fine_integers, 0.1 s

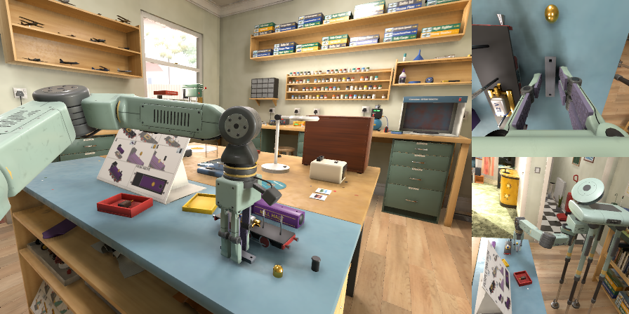R 619 -75 19, 0 0 -100, -100 5 0, 31. Base. Camera 258 -315 294, 80 56 -20, 57 -82 2
61911,-7488,1874,-21654,22741,-22,3112,0,0,0

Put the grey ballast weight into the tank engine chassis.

61921,-7469,1834,-21554,22837,-27,13,-1,-2,0
